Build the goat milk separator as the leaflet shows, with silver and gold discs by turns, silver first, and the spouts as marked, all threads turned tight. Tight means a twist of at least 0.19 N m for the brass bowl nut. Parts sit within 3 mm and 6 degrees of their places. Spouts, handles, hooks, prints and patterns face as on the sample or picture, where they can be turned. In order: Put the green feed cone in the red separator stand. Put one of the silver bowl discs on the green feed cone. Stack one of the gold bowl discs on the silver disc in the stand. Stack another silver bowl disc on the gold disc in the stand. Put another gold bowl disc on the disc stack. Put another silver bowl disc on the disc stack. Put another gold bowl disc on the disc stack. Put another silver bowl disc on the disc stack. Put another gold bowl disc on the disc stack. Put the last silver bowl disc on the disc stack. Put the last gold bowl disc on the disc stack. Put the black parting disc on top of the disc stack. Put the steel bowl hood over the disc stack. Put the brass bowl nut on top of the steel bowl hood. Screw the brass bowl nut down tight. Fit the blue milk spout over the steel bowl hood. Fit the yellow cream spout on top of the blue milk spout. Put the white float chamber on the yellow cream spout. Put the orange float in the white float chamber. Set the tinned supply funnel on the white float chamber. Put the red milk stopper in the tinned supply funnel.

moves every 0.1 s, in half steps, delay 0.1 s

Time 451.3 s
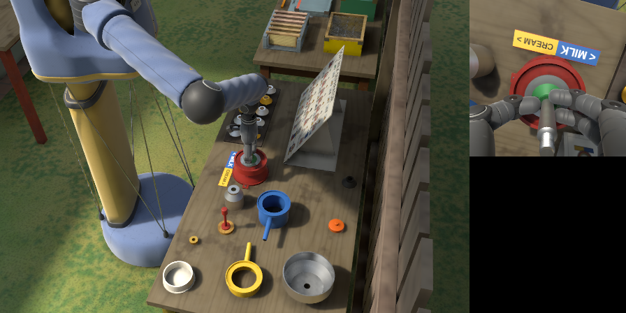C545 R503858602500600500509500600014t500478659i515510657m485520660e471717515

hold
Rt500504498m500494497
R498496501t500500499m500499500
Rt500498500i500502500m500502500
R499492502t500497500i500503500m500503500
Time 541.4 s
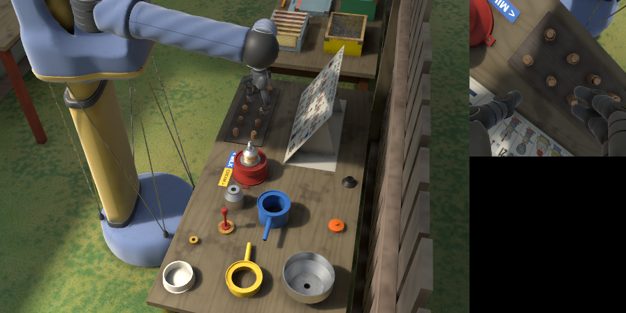C545 R515848676499600500459500591081t500447677i515551678m485551678e512716579

R489516609
R489516609
R487518608
R489518607e508530600
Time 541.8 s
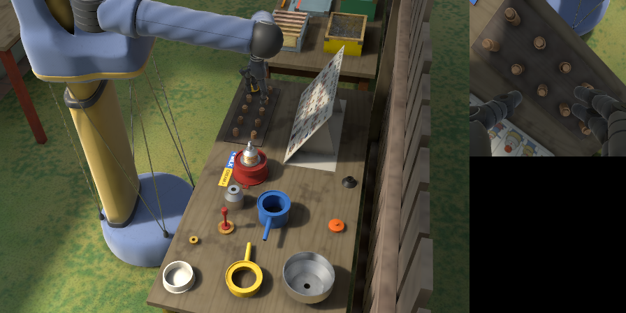C545 R513852698499600500459500591081t500447677i515551678m485551678e516722600

R487522608e505526603
R489522609
R487524606
R488526603
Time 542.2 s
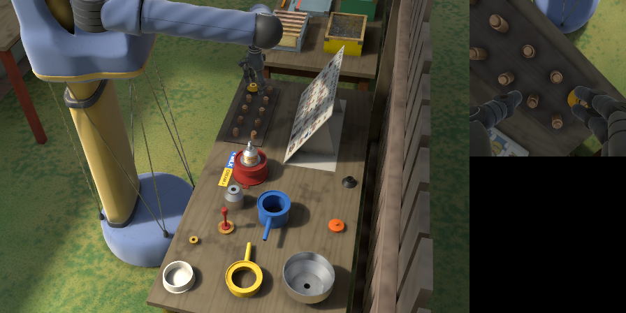C545 R511857720499600499459500591081t500447677i515551678m485551678e517728622

R489530586
R493530564
R493526540e491518539
R496516522
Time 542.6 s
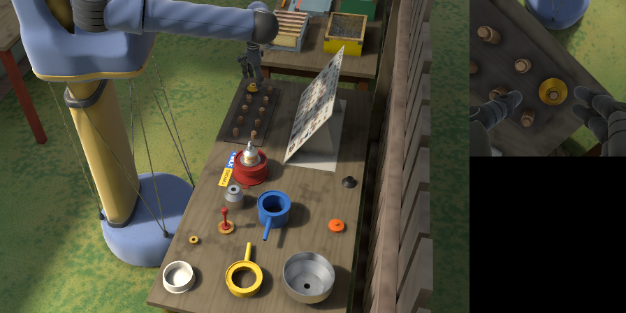C545 R510863735499600499459500591081t500447677i515551678m485551678e514734637

R498508508
R498502501
hold
hold
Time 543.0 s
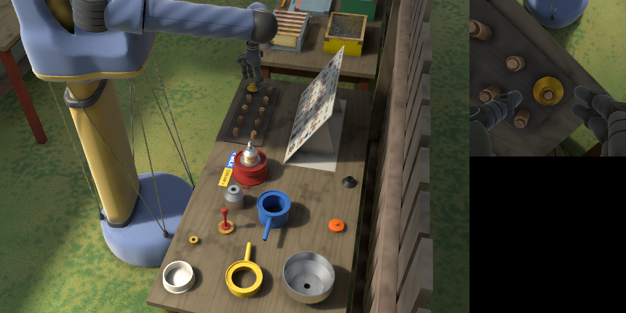C545 R509864736500600500459500591081t500447677i515551678m485551678e514734638

hold
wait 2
R500500500
hold
R498498499
